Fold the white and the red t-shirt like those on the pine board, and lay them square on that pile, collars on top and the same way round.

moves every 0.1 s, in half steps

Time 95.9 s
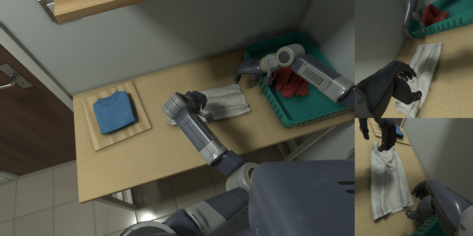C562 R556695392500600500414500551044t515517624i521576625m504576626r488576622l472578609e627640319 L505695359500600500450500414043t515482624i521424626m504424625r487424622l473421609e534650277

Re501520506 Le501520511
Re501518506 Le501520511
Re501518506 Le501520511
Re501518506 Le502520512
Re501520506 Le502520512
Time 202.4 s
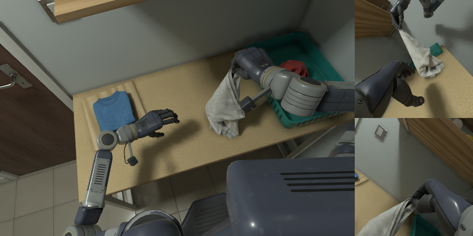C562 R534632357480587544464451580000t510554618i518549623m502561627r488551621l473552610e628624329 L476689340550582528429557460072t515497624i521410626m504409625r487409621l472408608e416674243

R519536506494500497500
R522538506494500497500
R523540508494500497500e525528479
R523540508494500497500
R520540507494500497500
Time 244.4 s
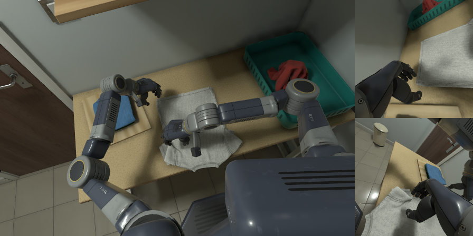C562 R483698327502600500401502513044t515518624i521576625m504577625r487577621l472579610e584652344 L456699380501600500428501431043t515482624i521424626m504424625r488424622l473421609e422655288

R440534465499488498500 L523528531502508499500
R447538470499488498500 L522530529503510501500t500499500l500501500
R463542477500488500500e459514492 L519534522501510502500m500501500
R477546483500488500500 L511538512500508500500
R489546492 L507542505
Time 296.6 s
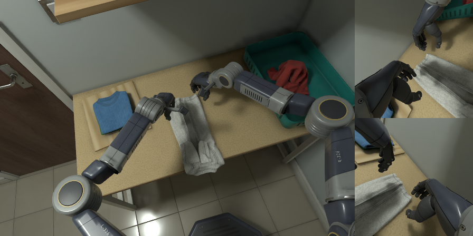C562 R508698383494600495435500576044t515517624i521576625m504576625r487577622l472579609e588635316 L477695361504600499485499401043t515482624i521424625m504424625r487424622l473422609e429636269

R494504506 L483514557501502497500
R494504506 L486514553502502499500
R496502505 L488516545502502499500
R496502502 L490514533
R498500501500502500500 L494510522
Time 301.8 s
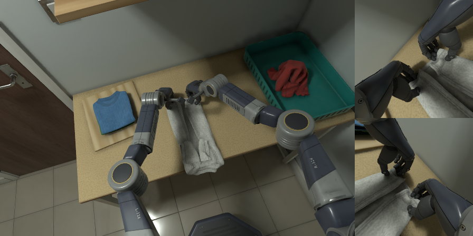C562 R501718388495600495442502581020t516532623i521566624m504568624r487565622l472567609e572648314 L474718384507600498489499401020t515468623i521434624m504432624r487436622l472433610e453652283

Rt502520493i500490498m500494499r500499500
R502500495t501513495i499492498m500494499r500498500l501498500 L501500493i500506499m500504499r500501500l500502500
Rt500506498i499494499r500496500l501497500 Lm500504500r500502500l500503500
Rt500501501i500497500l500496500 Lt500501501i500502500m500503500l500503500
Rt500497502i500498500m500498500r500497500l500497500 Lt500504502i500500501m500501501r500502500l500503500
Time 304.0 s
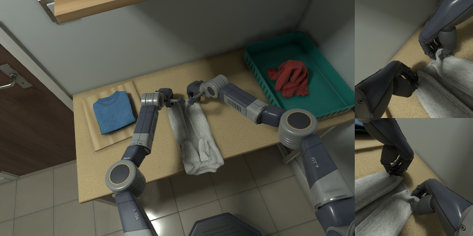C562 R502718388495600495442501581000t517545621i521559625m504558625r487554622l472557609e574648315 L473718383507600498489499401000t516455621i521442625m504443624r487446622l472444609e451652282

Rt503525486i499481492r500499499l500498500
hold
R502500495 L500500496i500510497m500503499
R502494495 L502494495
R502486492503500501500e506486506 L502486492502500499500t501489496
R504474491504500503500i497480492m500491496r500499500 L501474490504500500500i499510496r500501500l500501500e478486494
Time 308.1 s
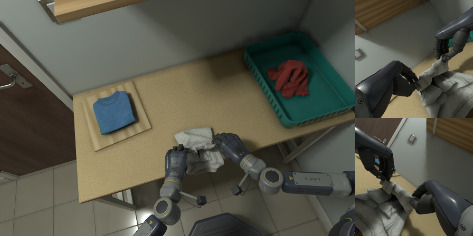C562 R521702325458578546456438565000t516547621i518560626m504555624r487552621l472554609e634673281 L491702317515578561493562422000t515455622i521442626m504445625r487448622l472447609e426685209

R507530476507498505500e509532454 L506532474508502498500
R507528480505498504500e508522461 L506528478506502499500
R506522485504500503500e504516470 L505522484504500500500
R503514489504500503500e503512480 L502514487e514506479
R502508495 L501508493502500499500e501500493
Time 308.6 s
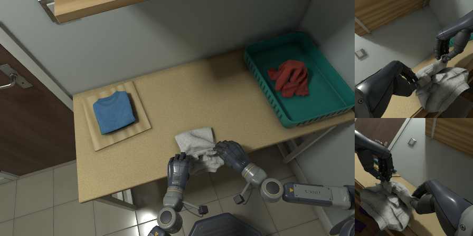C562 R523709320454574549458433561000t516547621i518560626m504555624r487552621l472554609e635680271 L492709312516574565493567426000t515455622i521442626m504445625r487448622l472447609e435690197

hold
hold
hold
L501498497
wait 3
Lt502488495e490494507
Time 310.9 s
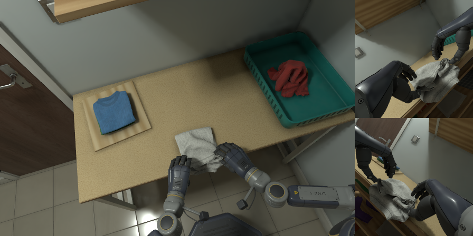C562 R525709314458579544454440565035t515522624i521572625m504572625r487572622l472574609e637676272 L493709306515579559491560421034t515478624i521429625m504429625r487428622l472426610e426683200

R512490473492498493500t500496500i500504500m500504500r500504500l500504500 L504492470489502501500t500503500i500497500m500497500r500497500
R511488478493500495500m500503500 L502488474489500501500t500503500i500497500m500497500r500497500l500497500
R511486483494500497500t500497500i500503500m500503500r500503500l500503500 L500484479492500502500t500503500i500497500m500497500r500497500l500497500
R512480484495500496500 L499480482494502501500t500503500
R511476487495500496500t500497500i500502500m500502500r500502500l500502500 L496476484496500500500t500503500i500497500m500497500r500497500l500497500
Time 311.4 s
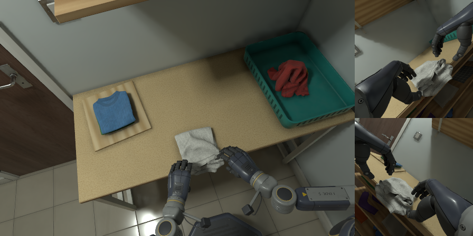C562 R528706308462584538451446569044t515518624i521576625m504576625r487577622l472579609e640671274 L493706299515584552490553416043t515482624i521424625m504424625r487423622l472421610e420677202

R510474490495500496500 L494474485496500502500
R511476494i500501500m500502500r500502500l500502500 L494476489496500502500
R507480496499498498500m500501500 L496482493496500500500
R505486497 L497486495
R503492496499500498500
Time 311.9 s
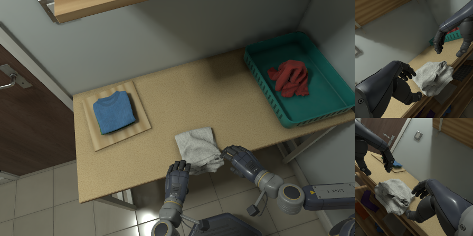C562 R531700307464586536449449569048t515516624i521578625m504578625r487579622l472581610e642665276 L492700297514586549490550414047t515484624i521422625m504422625r487421622l472419610e417671203

hold
hold
R500500500
L502498499
hold
hold
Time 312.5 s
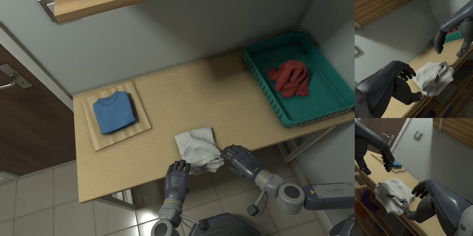C562 R531700307464586536449450570048t515516624i521578625m504578625r487579622l472581610e641665277 L492700297514586549490550414047t515484624i521422625m504422625r487421622l472419610e417671204

R500500500
hold
hold
hold
B496500500
B484500500
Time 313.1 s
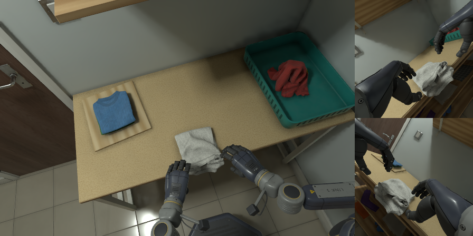C562 R531700307464586536449450570048t515516624i521578625m504578625r487579622l472581610e642665276 L492700297514586549490550414047t515484624i521422625m504422625r487421622l472419610e417671203

B468500501
B456500501
B451500501
B454500501
B465500500
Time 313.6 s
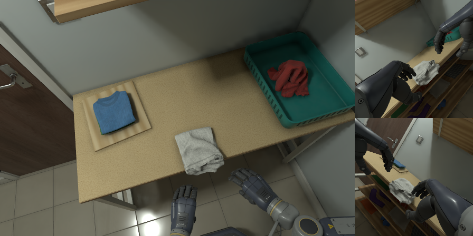C562 R536699284464586536449449569048t515516624i521578625m504578625r487579622l472581610e647665255 L497699273514586549490551414047t515484624i521422625m504422625r487421622l472419610e423671181

B481500500
hold
hold
hold
hold
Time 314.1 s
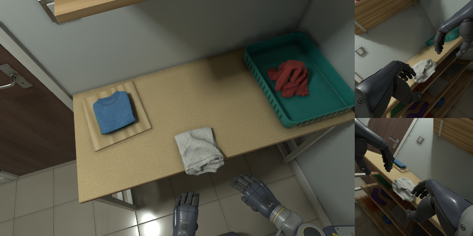C562 R537700281464586535448450570048t515516624i521578625m504578625r487579622l472581610e648665250 L498700271514586548490550414047t515484624i521422625m504422625r487421622l472419610e424672177

hold
hold
hold
hold
hold
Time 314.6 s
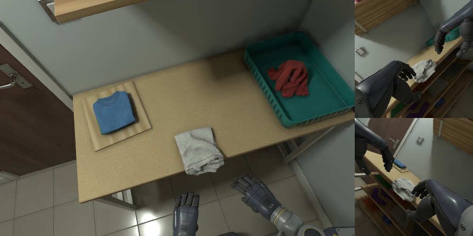C562 R537700280464586536449450570048t515516624i521578625m504578625r487579622l472581610e648665250 L498700270514586549490550414047t515484624i521422625m504422625r487421622l472419610e424671176

hold
R502500499504500503500t500499500i500501500m500501500r500501500l500501500 L497502499504500500500t500501500i500499500m500499500r500499500l500499500
R505504502506500503500t500497500i500503500m500503500r500503500l500503500 L494504501507500501500t500503500i500498500m500498500r500498500l500498500
R507506508508500507500 L491508505511500499500
R506508511512500509500t500496500i500504500m500503500r500503500l500503500 L490514507515500499500t500504500i500497500m500497500r500497500l500497500
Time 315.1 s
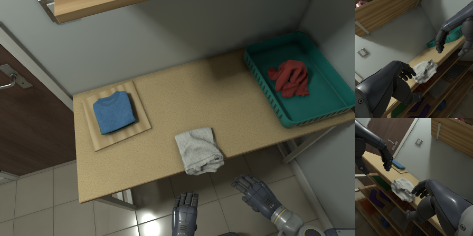C562 R538701282461584539450446567052t514514624i521580625m504580625r487581622l472584610e650666246 L497701271514584553490554417050t514486624i521421625m504420625r487420622l472418610e426673172

R508514514517500511500t501496500i500504500m500504500r500503500l500503500 L490518510520500498500e533526452
R505516518518500513500r500503500 L489518513521500497500t501503500i500496500m500497500r500496500l500497500e536526458
R502516520518500513500t500495500i500505500m500505500r500505500l501502500 L491520516521500497500t501503500m500497500l500498500e542532461
R498516522518500513500t500497500i500503500m500503500r500503500l500503500 L491522521522500499500t500503500i500497500m500497500r500497500l500497500e552538465
R497518524517500511500t500495500i500505500m500505500r500505500l500505499 L490522524522500499500t500503500i500497500m500497500r500497500l500497500e550540475
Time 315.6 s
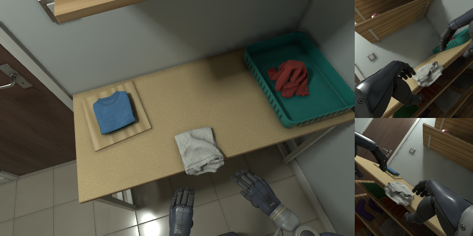C562 R538705288453571552457430557063t515508624i521586625m504586625r487586622l473588609e650676231 L494706276515571569491570429059t515490624i521416625m504416625r487416622l472413610e437682160

R497520524517500511500m500503500l500503499 L490524524522500499500t500503500i500497500m500497500r500497500l500497499e529528498
R495522528518500513500t500494500i500506500m500505500r500506500l500504498 L491526525522500499500t500503500i500497500m500497500r500497500e492510532
R491522530519500515500t500497500i500503500m500503500r500503500l500502499 L496524530522500499500t500503500i500497500m500497500r501497500l500498499e467498561
R486526533521500514500t500494500i500505500m500505500r500505500l500505498 L499526535524500498500t500503500i500497500m500497500r501497500e467500577
R482528535521500514500t500497500l500501500 L500530538526500497500t500504500i500497500m500496500r500497500l499494498e482510580
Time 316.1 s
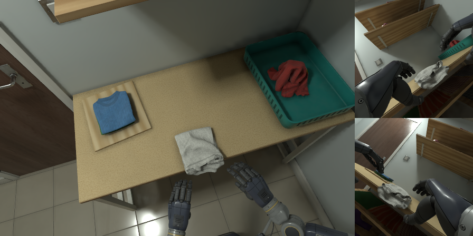C562 R536711296445554564467416543075t515502624i521592625m504592625r487592622l472593607e644683231 L492713285516555582492584446067t515494624i521412625m504412625r488411622l473413610e435685170

R479526537521500514500t500494500i500505500m500506500r500505500l500503499 L500526541526500497500i500497500r500497500l499494498
R475522538521502514500t500497500m500504500l500503499 L503520544524500498500t500503500m500497500
R475512538515502510500t500496500i500504500m500504500r500504500l500504498 L504514545518500499500i500498500r500498500
R475504538508500507500e461522521 L504506545512498500500l500497499
R476500536l500502499 L502500542
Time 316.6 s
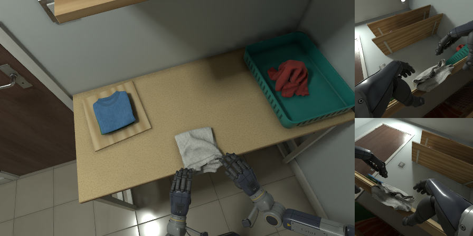C562 R530715307441539571476408530087t515496624i521598625m504598625r487598622l472597606e633690240 L493718297517539591493592462074t515498624i521409625m504408625r488408622l472409609e439691187

R476498531m500501500 L502498538
R484496525 L502498529500500500500
R488498516 L503498519
R495498507 L502500508e509506504
L501498502
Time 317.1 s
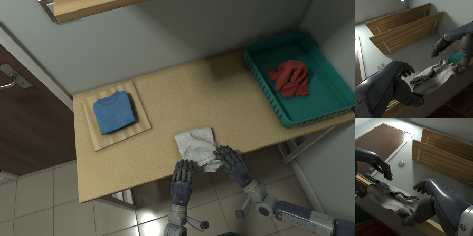C562 R524715314441538571476407529089t515495624i521599625m504599625r487599622l472598606e628692244 L494718306517538591493593463075t515498624i521408625m504408625r488408622l472407608e441693192

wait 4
L499500498
hold
L500498500
L500498500
hold
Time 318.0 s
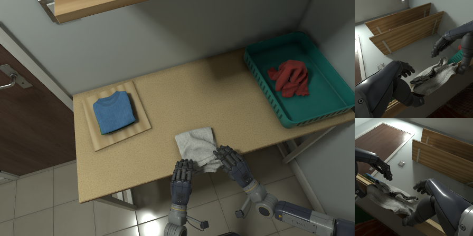C562 R525715314441538571476407529089t515495624i521599625m504599625r487599622l472598606e628692244 L493718306517537591493593463075t515498624i521408625m504408625r488408622l472407608e442693192

hold
R498496501t500503500i499498500m500499500r501498500l500499500 L500496500t500497500i500502500m500501500r500501500l500501500
R496494502t500508501i499495501m500498500r501496500l500498501 L501492502t500491501i500504501m500502500r500503500l500502501
R496494502t500502500i500498500m500499500 L503490501t500496500i500502500m500501500
R496494502t500509501i500494501m500497500r500494500l500497501 L503488501t500490500i500505500m500503500r500503500l500502501
R497492499t500500499i500498500m500497500r500498500l500499501 L503488501t500501500i500499500m500501500r500504500l500504501
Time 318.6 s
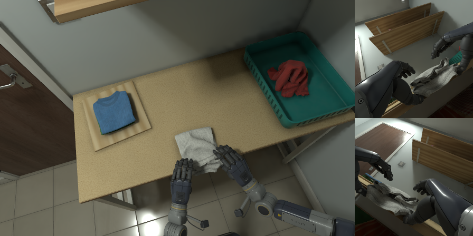C562 R524714315441538571476407529082t515500625i521595626m504597625r488595622l473596607e627692244 L494717307517537591493593463067t515492625i521411626m504409625r488410622l472408608e441693192

R499492498t500503500m500498500r500497500l500497501 L503490501t500493500i500503500m500504500r500505500l500505501
R500492500502500499500t500510500i500495500m500496500r500497500l500498501 L503490501t501486499i500507500m500507500r500506500l500506500
R500490500t500504500i500497500m500495500r500496500l500497501 L502488499m500506499
R499488498m500495500r500496500 L500484500t501478497i500511499m500507499r500504500l500503500
R499488498t500500499i500497499m500495500r500496500l500497501 L498482501t499501500i500500499m500501500r500501500l500501500
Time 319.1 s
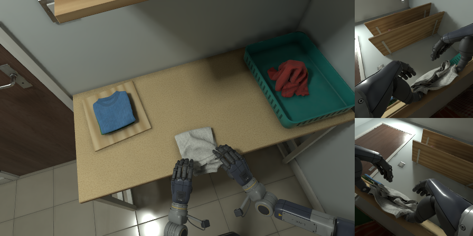C562 R523712315441537571476407529068t515507625i521590626m504591625r488589622l473590609e628692244 L494714307517538591493592462050t517483625i521420626m504417625r488417622l473416609e441693191

R499490498m500495500 L499484503t498506500i500497500m500500501l500499500
R501492497t500503500i500497500m500495500r500496500l500495500 L503488501t499510500i500497500m500501500r500501500l500501500
R501494497t500503500i500496500m500495500r500496500 Lm500502500
Rt500506500m500499500r500495500l500496499 L501496497t500498500i500503500m500504500r500503500l500503500
R500498500t500503500m500497500r500497500 L500498500t500493500i500503500m500501500r500506500l500505500
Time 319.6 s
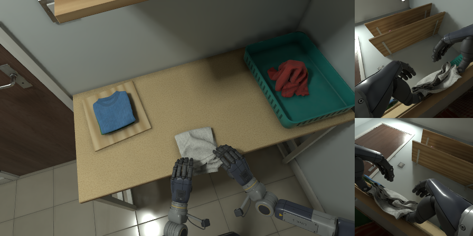C562 R523710315441537571476407529059t515510624i521584625m504584625r488583622l473584609e628691244 L494711307516538591493593463052t515487624i521420625m504420625r488419622l473418609e441693191

R499502503t500503500i500498500r500495500l500496500 L499500503t500496500i500503500m500503500r500503500l500503500
R499504503t500511499i500494500m500495499r500495500l500496500 L500502504t500495500i500503500r500505500l500505500
R497502504t500504500i500495500m500495500r500495500l500496500 L500502504t501489498i500507499m500505499r500504500l500504500
R498502505t500504500i500495500m500495500e493506499 L500504504t500499500i500501500m501500500
R498504505t500502500i500495500m500496500r500496500l500496500 L498502505t500493499i500504500m500503500r500504500l500504500
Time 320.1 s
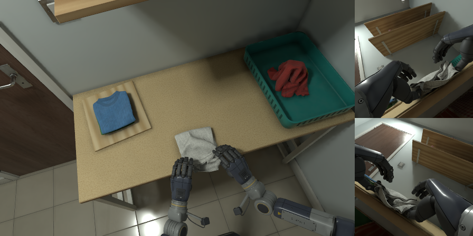C562 R523711317441537571476407528046t515518624i521578625m504579625r488577622l473579609e627692244 L494712309517538591493593463036t516476623i521426625m504424625r488426622l473424609e441693193

R500504504t500502500i500495500m500495500 L498502505t499502501i500501501r500501500l500501500
R500502504t500504500i500498500m500499500r499496500l500496500 L498504505t500498500i500501500m500501500r500502500l500502500
R500502504t501512498i500495499m500497499r499496500l500496500 Lt501490498i500506499m500503499r500503500l500503500
R498502501t500503500i500495500m500495500r500495500l500495500 L501502502t500497500i500505500m500504500r500504500l500504500
R499502498t500502500m500496500 L502502499
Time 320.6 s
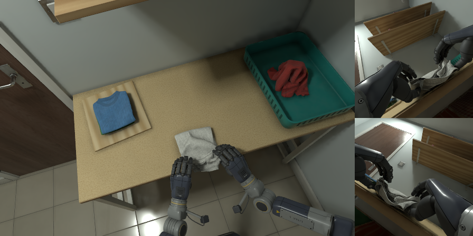C562 R522712318441537571476407529031t516527623i521571625m504573624r487571622l473573609e626692245 L494713310517538591493593463027t516471623i521431625m504427624r488430622l473428609e441693194

R501504497t499500501i500497501m500496501r500496500l500496500 L501502497t499501502i500503501m500503501r500504500l500503500
R501504497i500496500m500496500 L499502498i500503500m500504500
R501504497t500503500i500495500m500496500r500496500l500496500 L501502497t500497500i500505500m500505500r500504500l500504500
Rt500504500m500495500 L501502497t500497500m500505500
R501502497t500504500i500495500m500495500r500495500l500495500 L501502497t500495500i500504500m500504500r500504500l500505500
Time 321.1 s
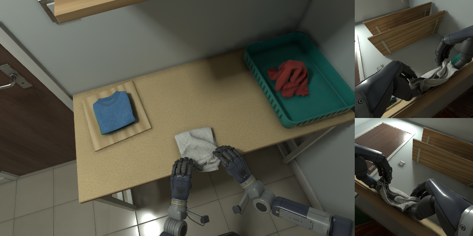C562 R522713318441537571476407529025t515527624i521566625m504568625r487566622l473568609e626692245 L494713310517537591493593463022t515472625i521435625m504433625r488435622l473432609e441693194

R503502496m500495500 L501502497m500505500
R503502496t500504500i500495500m500495500r500495500l500496500 L501504497t500494498i500504499m500502499r500506500l500506500
R502502499t500504500m500495500l500497500 Lt501484494i500510497m500505498r500506500l500506500
R502502499t500504500i500495500m500495500r500495500l500496500 L501502497t502476490i499514495m500506497
R501502497t500505500m500496500l500496500 L500502496i499512496m500506498
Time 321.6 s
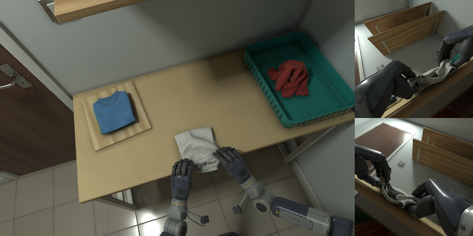C562 R523714318441537571476407529013t515532624i521559626m504560625r488559622l472562609e626692245 L494715310517537591493593463004t515460622i521443624m504440624r488443622l473441609e442693194

R503504496t500505500i500494500m500495500r500494500l500496500 L500502496t502483493
Rt500505500i500494500m500495500r500494500l500496500 L498502496
R501502497t500506500i500494500m500494500r500494500l500496500 L499502498r500501500l500501500e505504497
Rt500508499i500492499m500494499r500494499l500496500 Lt502483493i500512496m500504499
R501500497t500504499i500492498m500493499r500494499l500496500 Lr500502500
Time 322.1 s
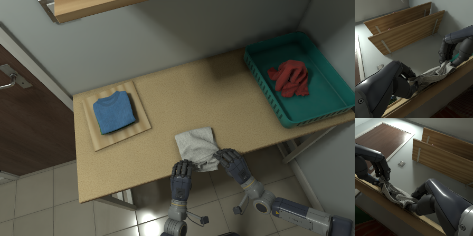C562 R523715317441537571476407529007t515533626i521555627m504555627r487551622l472556609e626692245 L494715310516537591493593463003t515459622i521442625m504441624r488444622l473442609e442694194

Rm500492499l500496500 Lm501505499l500501500
Ri500496499r500498500l500495500 Lt502482492i499513495l500502500
Rt501519495i499492497m500496497 Lm501506498r500501500
Rt502529491i499487495m501495496
Rt503536486i498483492m501493494
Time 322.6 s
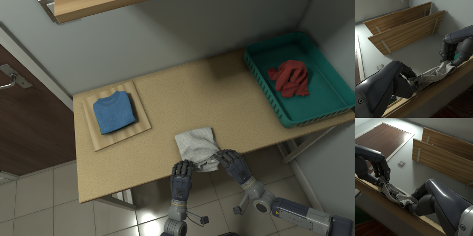C562 R523715317441537571476407529005t515533626i522552626m503553627r487547621l472550609e626692245 L494715310517537591493593463002t516459622i522442625m505441624r488446622l473444609e442694194

Rm501491495
hold
Ri497482492
L501498497
R500494500497502499500 L501494497497500499500
